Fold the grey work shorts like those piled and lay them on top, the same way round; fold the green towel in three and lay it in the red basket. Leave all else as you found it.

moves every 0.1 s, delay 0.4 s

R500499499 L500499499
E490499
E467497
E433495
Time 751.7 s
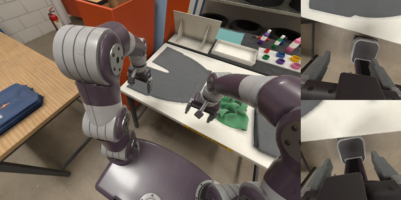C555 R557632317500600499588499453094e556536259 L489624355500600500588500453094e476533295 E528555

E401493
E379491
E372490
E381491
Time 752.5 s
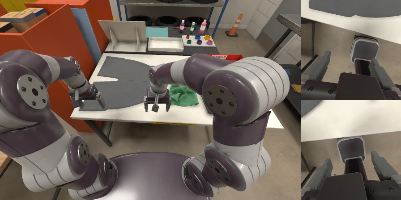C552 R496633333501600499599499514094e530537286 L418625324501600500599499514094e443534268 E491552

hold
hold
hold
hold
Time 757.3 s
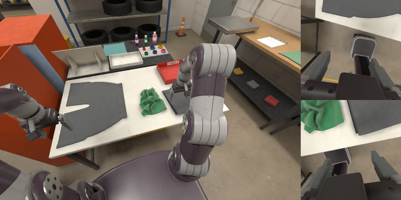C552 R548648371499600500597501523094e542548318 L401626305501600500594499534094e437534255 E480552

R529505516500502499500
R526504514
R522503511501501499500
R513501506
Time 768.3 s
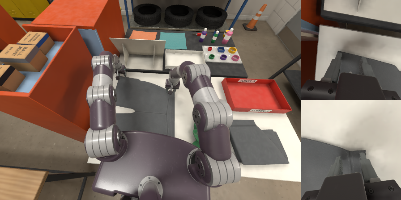C560 R540699380501600508599500489043e545591327 L443699422504596528599499489044e449601350 E512560

R501508498 L501505499
hold
hold
R499506498500500501495 L502503498499500500494
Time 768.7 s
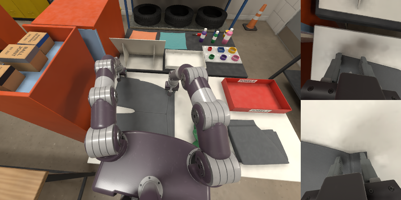C560 R540703381502600509599499489043e544595328 L443703423503596529599500488044e449606351 E512560

R498504498500500501490 L504502498499500500490
R497504499 L505502498500500500490
R496504499500500501492 L505502498500500500490
R496504498 L504502498
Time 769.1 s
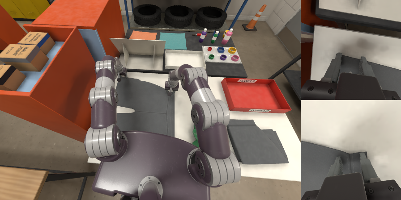C560 R540703381502600509599499489039e544595329 L444703424503596529599500488044e449606352 E512560

R496504498500500501493 L504502498
R496504498 L504502498500499499490
R496504499500500501493 L505502498500499499490
R496504499 L505502498499500500490
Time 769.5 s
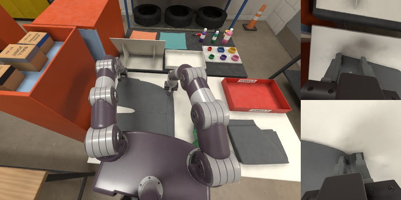C560 R539703381502600509599499489026e543595329 L445703423503596529599501488034e450606351 E512560

R496504499500500500494 L505502498499500500490
R496504498 L505502498500500500494
R496504498 L504502498
L503502498
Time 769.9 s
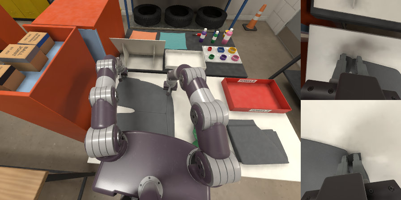C560 R537703381501600509599500489014e543596329 L447703423503596529599500489014e451605351 E512560

hold
L501502498500500500495
R499504498 L501502498
L501502498
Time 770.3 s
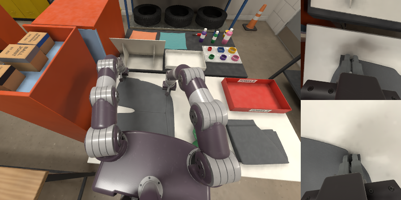C560 R536703381502600509599499489009e542596328 L448703423503595530599500489007e452605351 E512560

hold
hold
hold
hold
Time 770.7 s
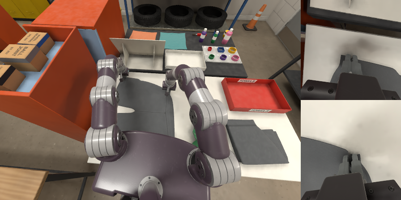C560 R536703381502600509599499489009e541596328 L448703423503595530599501489004e452605351 E512560

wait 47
R500501498 L501495498
R500498498501500501500 L501488497500500499500
R500495498502500501500 L501480498
R501491497502500500500 L500476496501500500500
R501489497502500500500 L500474495502500500500
R501488497502501500500 L500473494
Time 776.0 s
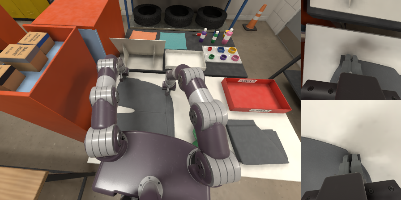C560 R535703381502600509599499489008e542595328 L448702422503595530599500488004e452602351 E512560

R500488498503501500500 L500472493501500500500
R500487498503500500500 L500471492501500500500
R501487496503500500500 L500470490502500500500
R501486495503500500500 L500469487502500500500
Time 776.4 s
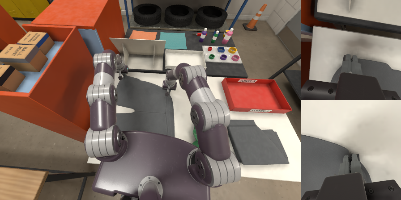C560 R535700380501599512599500489007e542590326 L448693421504595532599500489004e452591348 E512560

R500486495503500499500 L499468485502500500500
R500486495503500499500 L499468484
R500486494503500500500 L499469482502500500500
R500486493503500500500 L499470480
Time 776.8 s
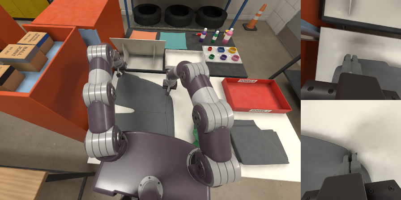C560 R535694379502599516599500488007e542584324 L448681418504594534599500489004e452578344 E512560

R500486493503500500500 L498471478502500499500
R500487492502500500500 L498472478
R500487492503500499500 L498474476501500500500
R500488491503500499500 L499475475502500500500
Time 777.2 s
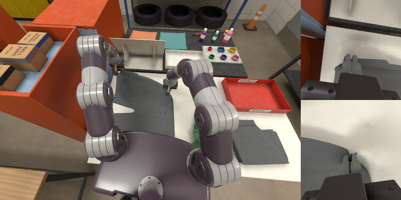C560 R535689377502598521599500488007e541578320 L447667411504593537599500489004e452565336 E512560

R500488491503500500500 L498476474
R500488491503500500500 L498478474501500500500
R500489491 L498481474501500500500
R500490491502500500500 L498483474501500500500
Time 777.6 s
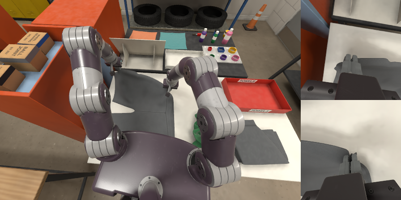C560 R535683375503597525599500489007e541572317 L446656402504592540599500489004e452554326 E512560

R500491492503500500500 L498485475502500500500
R500492492503500499500 L498486476
R500492492 L498488477501500500500
R500493492501500500500 L499489479501500499500
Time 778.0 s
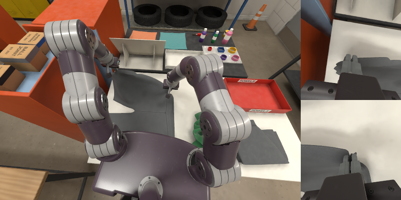C560 R534679372503596529599500489007e541567313 L445647391505591542599500489004e452545315 E512560

R500494493502500500500 L499491482
R500495494 L499493484501500500500
L499496489
hold
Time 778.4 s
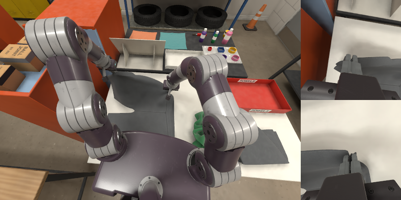C560 R534675369504595532599500489007e541564309 L444642382505589545599500489004e452540306 E512560

R501499499
R501499499
hold
hold
